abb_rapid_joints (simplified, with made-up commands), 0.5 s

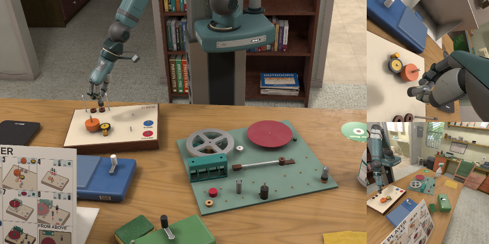R joints 64 34 106 1 -25, 325 -537 154, -19 -19 -96, 72 -70 0, 11, tips 16 34 125, 24 58 125, 7 61 126. Torso joints 624. Base. Camera 1677 -440 924, -81 12 -57, 19 98 -6
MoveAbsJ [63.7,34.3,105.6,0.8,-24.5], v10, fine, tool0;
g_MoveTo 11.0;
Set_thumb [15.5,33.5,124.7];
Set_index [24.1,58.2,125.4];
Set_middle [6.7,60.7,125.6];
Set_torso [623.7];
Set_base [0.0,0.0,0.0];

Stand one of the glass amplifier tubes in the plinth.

MoveAbsJ [70.9,39.5,103.6,-2.8,-24.9], v200, fine, tool0;
g_MoveTo 0.0;
Set_thumb [16.5,45.5,121.7];
Set_index [23.1,53.7,124.0];
Set_middle [6.0,52.3,122.1];
Set_base [0.1,0.0,0.0];
